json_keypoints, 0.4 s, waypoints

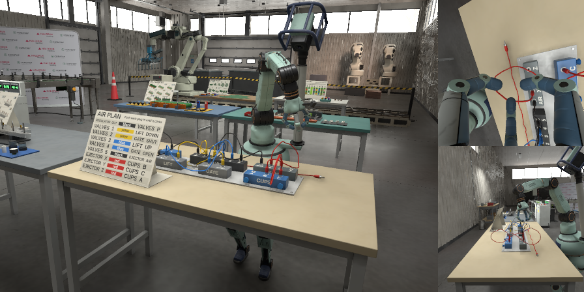R 396 296 238, -22 22 -95, 67 -67 -32, 33, tips 0 -25 133, 22 12 133, -21 12 133. Base. Camera 1794 535 510, -88 -40 -25, -42 91 3
{"arm": {"points": [423.1, 269.2, 351.5, 378.2, 313.8, 246.0, 414.1, 277.9, 229.1], "thumb": [0.0, -24.6, 132.9], "index": [21.7, 12.5, 132.8], "middle": [-21.3, 12.4, 132.8]}, "base": [0.0, 0.0, 0.000]}

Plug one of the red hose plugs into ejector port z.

{"arm": {"points": [422.8, 269.5, 351.5, 377.7, 313.8, 246.0, 414.3, 277.7, 229.0], "thumb": [0.0, -25.2, 132.7], "index": [21.6, 12.5, 133.1], "middle": [-21.4, 12.8, 132.4]}, "base": [-48.0, 0.0, 0.002]}
